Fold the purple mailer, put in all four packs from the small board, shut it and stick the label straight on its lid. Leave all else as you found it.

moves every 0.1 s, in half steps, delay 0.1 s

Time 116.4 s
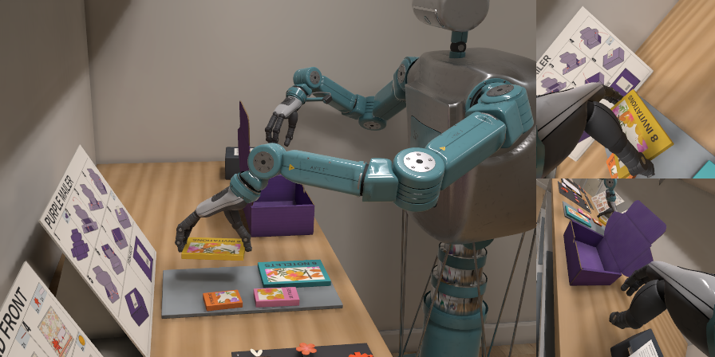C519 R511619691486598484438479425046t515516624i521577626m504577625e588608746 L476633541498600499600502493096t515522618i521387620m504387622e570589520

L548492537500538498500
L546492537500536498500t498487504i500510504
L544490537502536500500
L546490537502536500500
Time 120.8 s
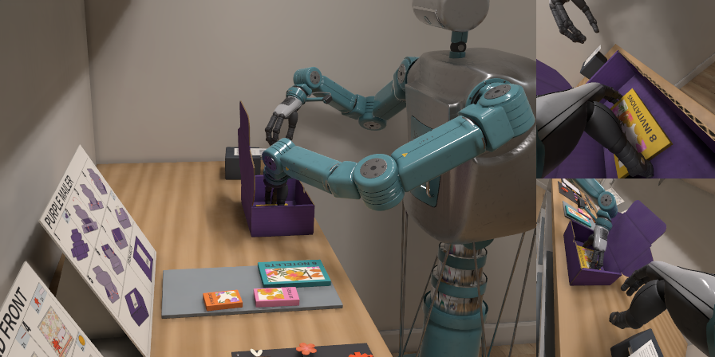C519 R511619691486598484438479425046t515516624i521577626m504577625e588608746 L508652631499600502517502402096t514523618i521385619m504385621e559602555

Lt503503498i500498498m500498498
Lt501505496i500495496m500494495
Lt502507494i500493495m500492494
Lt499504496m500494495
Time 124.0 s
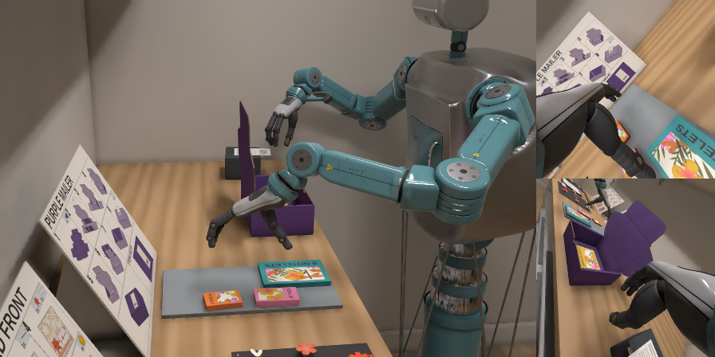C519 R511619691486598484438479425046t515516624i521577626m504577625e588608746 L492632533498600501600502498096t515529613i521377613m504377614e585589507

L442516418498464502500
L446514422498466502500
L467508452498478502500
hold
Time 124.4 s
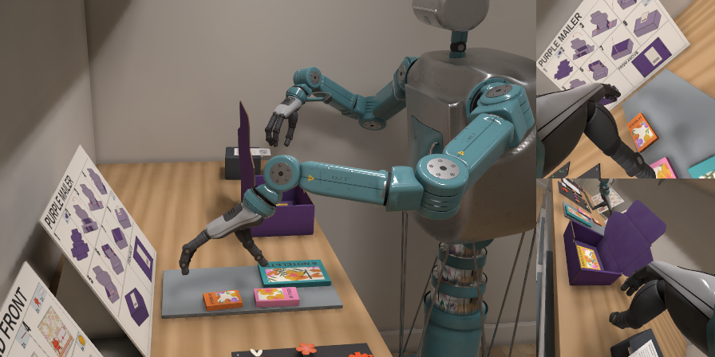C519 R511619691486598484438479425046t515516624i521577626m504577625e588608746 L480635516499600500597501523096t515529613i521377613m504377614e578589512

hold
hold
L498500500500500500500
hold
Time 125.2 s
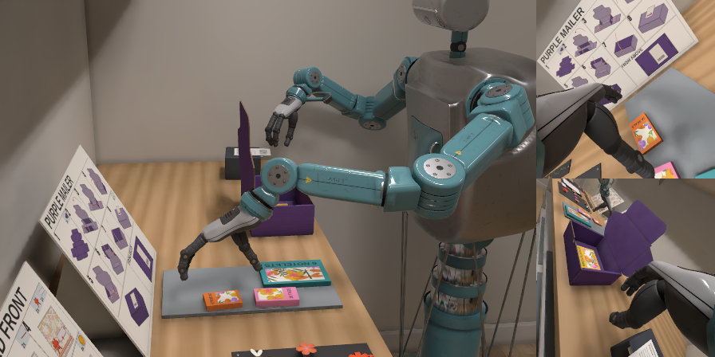C519 R511619691486598484438479425046t515516624i521577626m504577625e588608746 L480636516498600500597502524096t515523618i521385619m504384620e577590514

L500514500i500512505m500512504
L500514500t500496502i500512504m500512503
L500514500t500491503i500510502m500511501
L498514500t500486504i500507501m500506501
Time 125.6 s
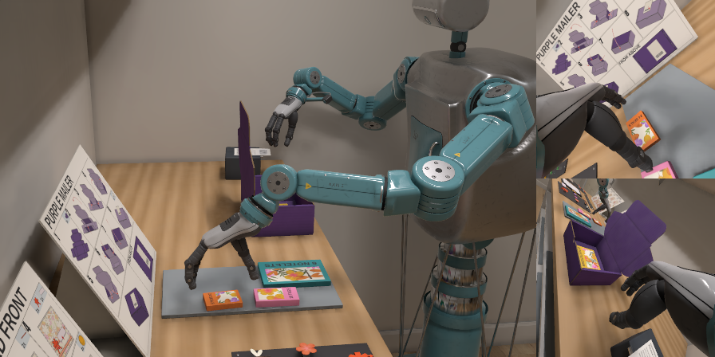C519 R511619691486598484438479425046t515516624i521577626m504577625e588608746 L480639516498600500597502524096t515516621i521399625m504398625e577591514

L498512498t500488502m500504500
L500514498
L502518500t500498500i500501500m500501500
L500524500t500494501i500505500m500503500
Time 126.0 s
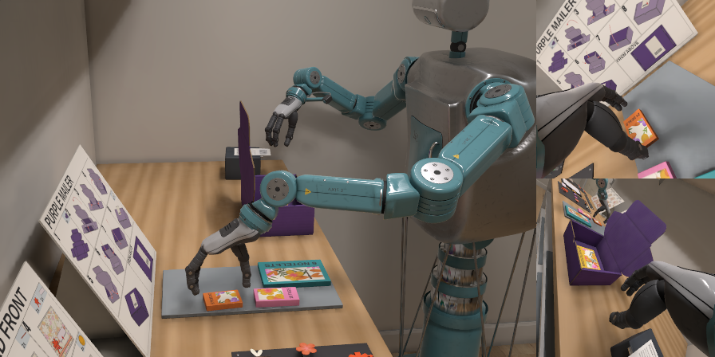C519 R511619691486598484438479425046t515516624i521577626m504577625e588608746 L480642516498600500597502524084t515503624i521404626m504404625e576592515

L500526500t500499500i500500499m500501500
L500528500i500499500
L500522500i500497500m500499500
L500512500
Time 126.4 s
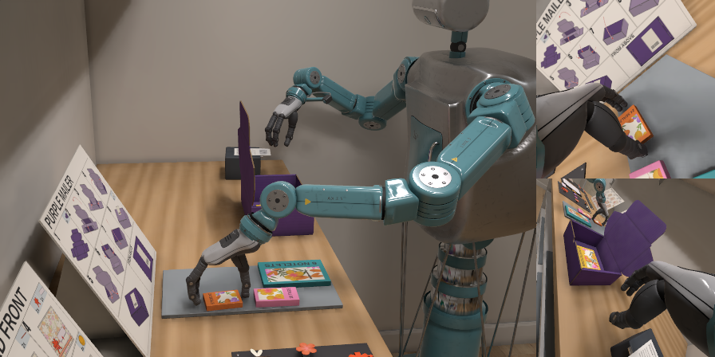C519 R511619691486598484438479425046t515516624i521577626m504577625e588608746 L480648516498600500597502524081t515501624i521405625m504405625e576594516

hold
L500500500
hold
Lt500494500i500505500m500505500
hold
Li500505500m500505500
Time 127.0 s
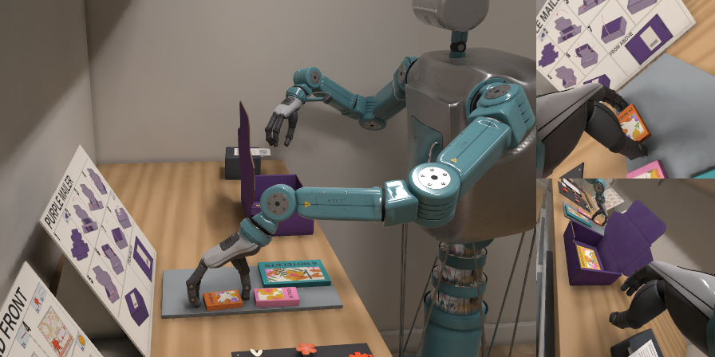C519 R511619691486598484438479425046t515516624i521577626m504577625e588608746 L480649516498600500597502524078t515500624i521407625m504407625e576595516

Lt500494500i500505500m500505500
Lt500494500i500505500m500505500
Li500505500m500505500
Lt500499500i500505500m500505500
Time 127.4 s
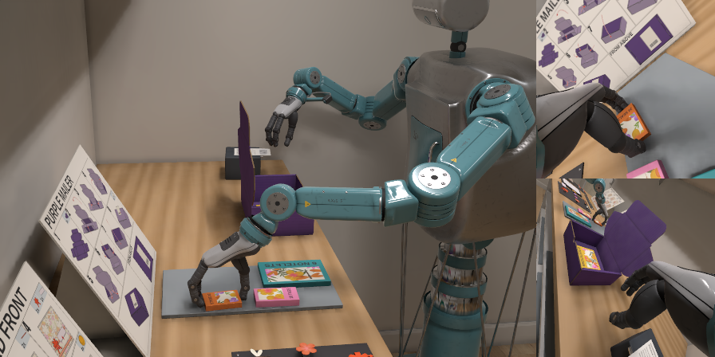C519 R511619691486598484438479425046t515516624i521577626m504577625e588608746 L480649516498600500597502524068t515495624i521412625m504412625e576595516

Lt500494500i500503500m500501499
Lt501487500i500506500m500502499
Lt501480500i500509500m500503500
Lt501482500m500504500
Lt501482499i500511500m500507500
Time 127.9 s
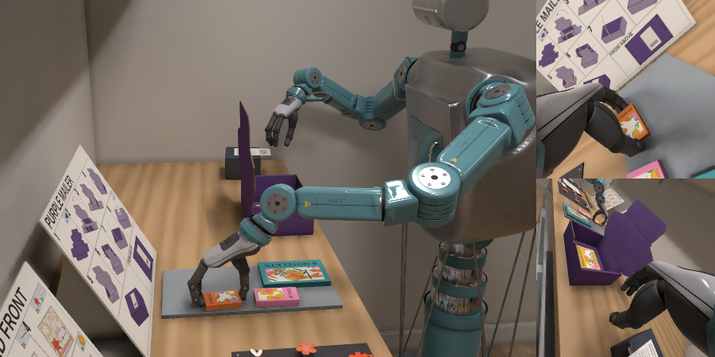C519 R511619691486598484438479425046t515516624i521577626m504577625e588608746 L480649516498600500597502524065t515494624i521414625m504413625e576595516

L498498500
L500490500
L502464502
L505426507e504468480
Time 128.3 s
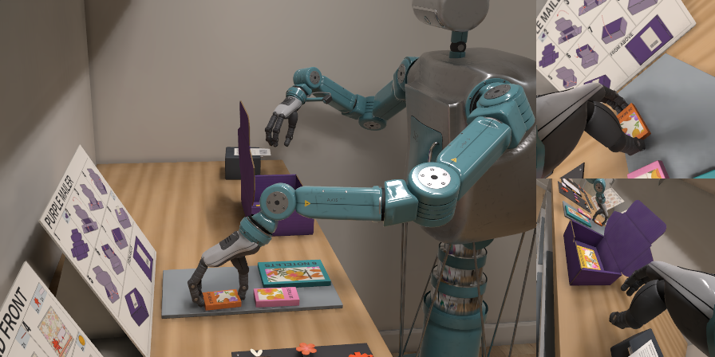C519 R511619691486598484438479425046t515516624i521577626m504577625e588608746 L480648516498600500597502524064t515493624i521414626m504413626e576594516

L517418528500502500500e511466475
L536440556
L553468576500502498500
L558480584500502498500
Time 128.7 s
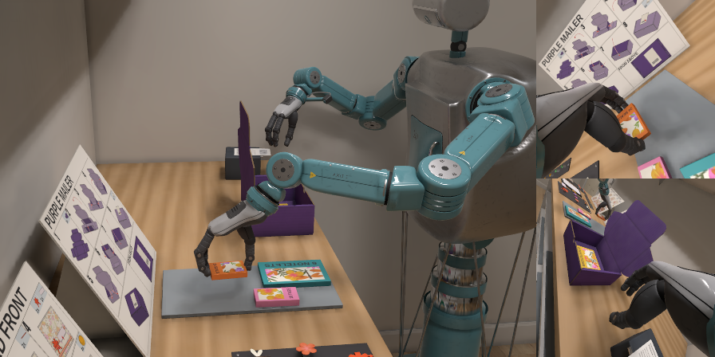C519 R511619691486598484438479425046t515516624i521577626m504577625e589608746 L484633522498600499597502524064t515493624i521414626m504414626e579589511

L559486588502504498500
L559488590
L559488588500502498500
L559488588500502498500
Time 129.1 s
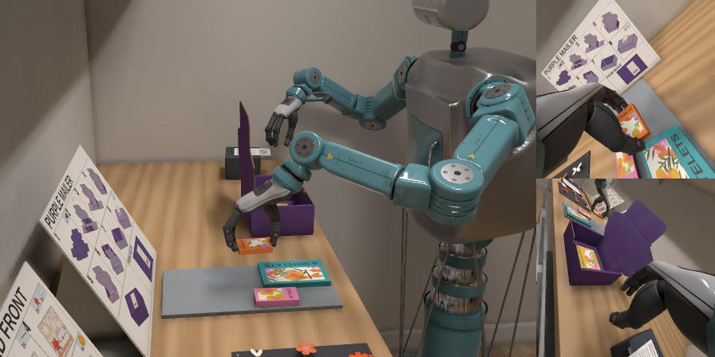C519 R511619691486598484438479425046t515516624i521577626m504577625e589608746 L496629540498600500598502522064t515493624i521414626m504414626e584591508

L559486588500504498500e489504507
L559486590e483504512
L555488590
L551488592500502500500
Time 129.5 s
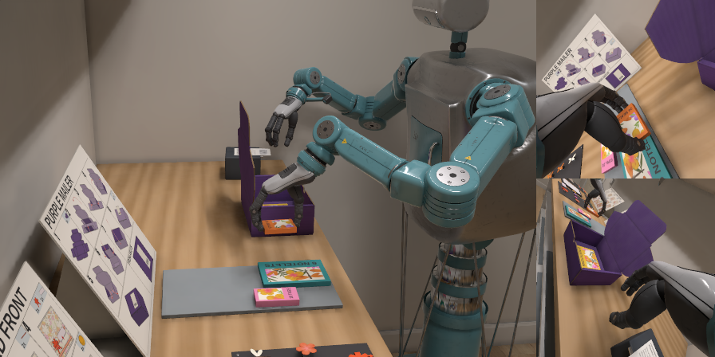C519 R511619691487598484438479425046t515516624i521577626m504577625e588609746 L509626559498600499598502520064t515493624i521414626m504414626e582592510

L540492597500504500500
L522496603500504498500
L503500605
L489502605500502498500e441506584
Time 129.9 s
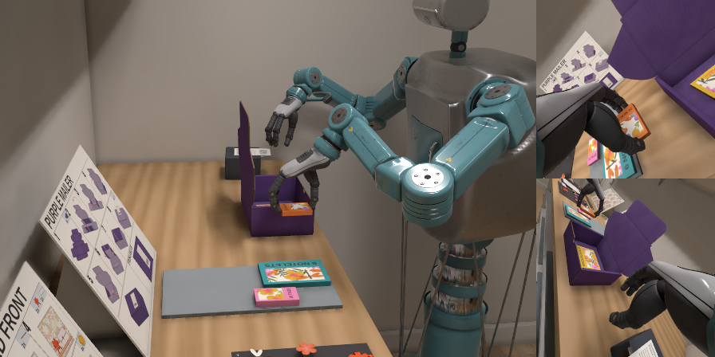C519 R511619691486598484438479425046t515516624i521577626m504577625e588608746 L517625580498600499598502518064t515493624i521414626m504414626e573596520

L481504605e445500589
L481504605502502500500e453500590
L481504605e461498590
L481504605500502500500e461478588
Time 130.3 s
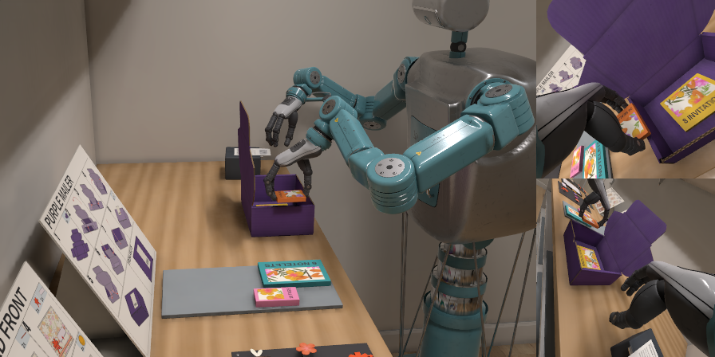C519 R511619691487598484438479425046t515516624i521577626m504577625e588608746 L514625603499600500599501517064t515493624i521414626m504414626e561597539

L481504605500504502500e467474589
L481504605e477482592
L481506605502502500500e482476595
L481504605502502500500e482456593
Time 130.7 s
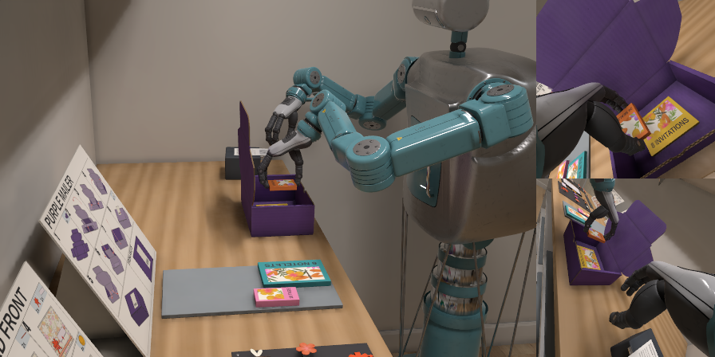C519 R511619691486598484438479425046t515516624i521577626m504577625e588608746 L510626625499600499599502515064t515493624i521414626m504414626e554593560

L486502581e489454569
L494500538
hold
L500502498
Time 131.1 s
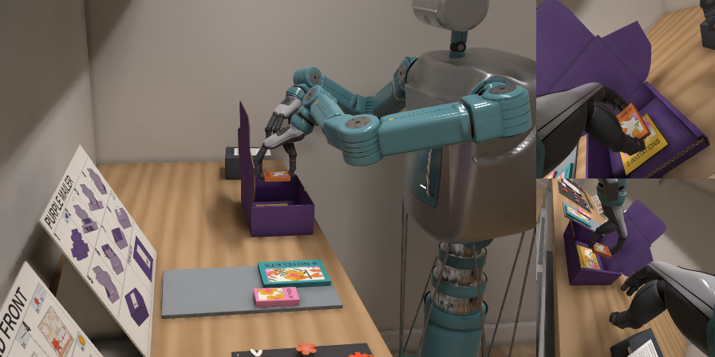C519 R511619691486598484438479425046t515516624i521577626m504577625e588608746 L507627642499600500599501515064t515493624i521414626m504414626e552585574

hold
L496518496e499500494
L491550489500502502500e501510488
L489572487
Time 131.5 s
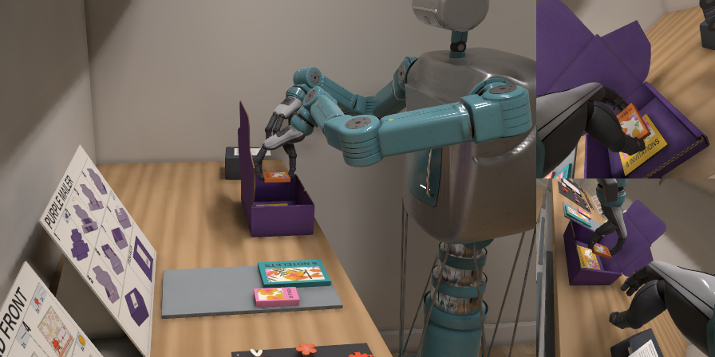C519 R511619691486598484438479425046t515516624i521577626m504577625e588608746 L507629641498600500599502514064t515493624i521414626m504414626e552585574

L495582491
L498570498
L500546500
L500522500
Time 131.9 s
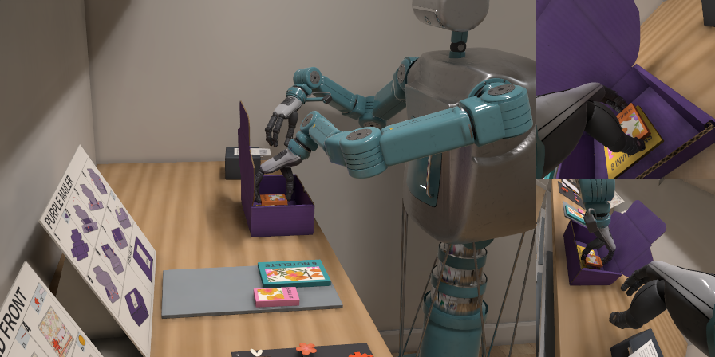C519 R511619691486598484438479425046t515516624i521577626m504577625e588608746 L506644639498600500599502514064t515493624i521414626m504414626e554592573

hold
L500502500
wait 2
Lt500491500i499506500m500503500
Lt500501500i500501500m500501500
Li500499500m500499500
Lt500502500i500498500m500498500
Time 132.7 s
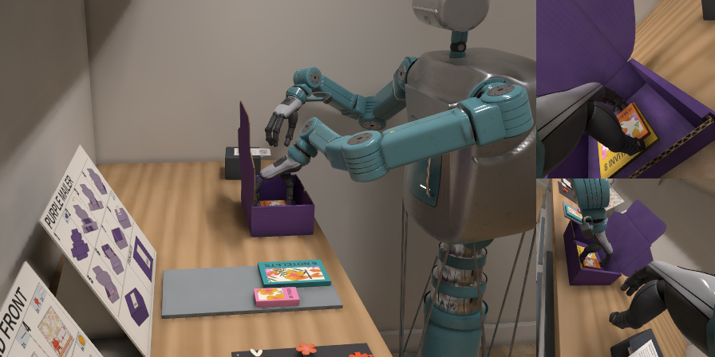C519 R511619691486598484438479425046t515516624i521577626m504577625e588608746 L506647639498600500599502514065t515494624i521414626m504413626e555594573

Lt500501500i500497500m500497500
Lt500502500i500497500m500497500
Lt500508500i500492500m500491500
Lt500514499i500487499m500484499
Lt501516498i500490500
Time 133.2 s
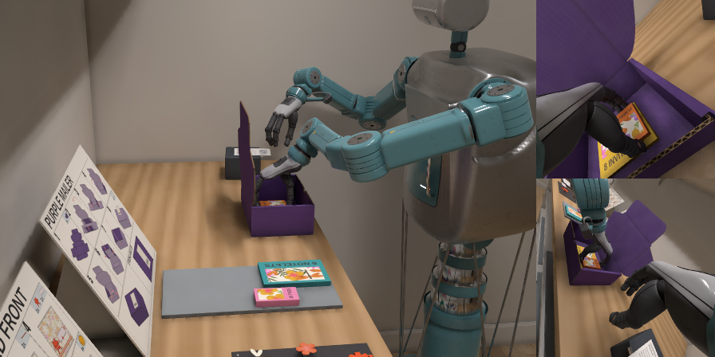C519 R511619691486598484438479425046t515516624i521577626m504577625e588608746 L506647639498600500599502514074t515498624i521409626m504409626e555594573

Lt500511498m500493500
Lt500503500i500497500
Lt500498501
hold
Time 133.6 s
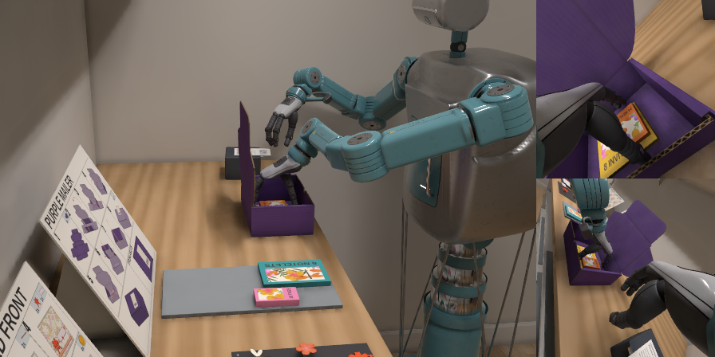C519 R511619691486598484438479425046t515516624i521577626m504577625e588608746 L506647639498600500599502514096t515513623i521398625m504396625e555594573

hold
L502474500
L506430501e486464495
L511404493e483450486
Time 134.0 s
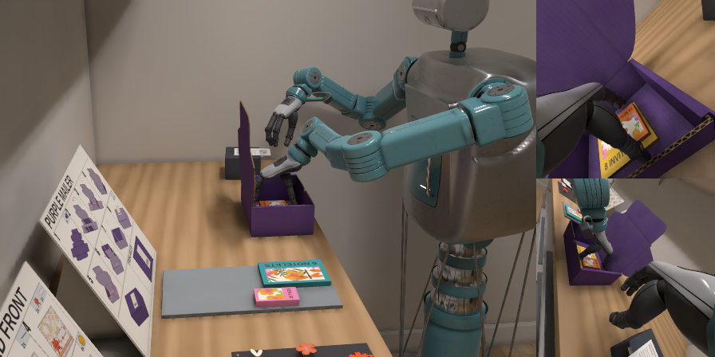C519 R511619691486598484438479425046t515516624i521577626m504577625e588608746 L506645640498600500599502514096t515511624i521398625m504396626e554593573

L512404477e481438470
L515430447e486446444
L518466417e497472415
L519490395e511494397
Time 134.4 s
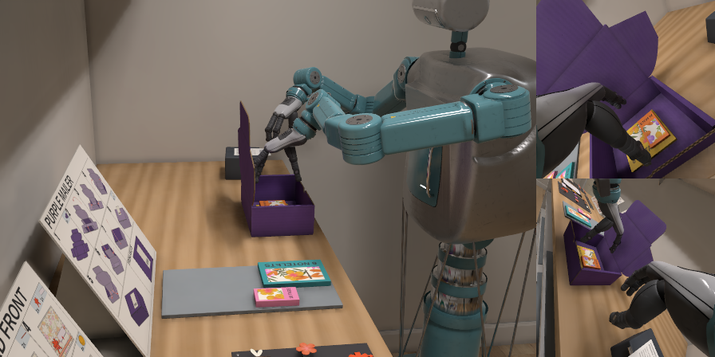C519 R511619691486598484438479425046t515516624i521577626m504577625e589608746 L509627634497600500599503514096t515510624i521398625m504396626e551582565

L519498389498500498500e521500392
L519500389e529498394
L519500389e537498395
L519500391e545496396
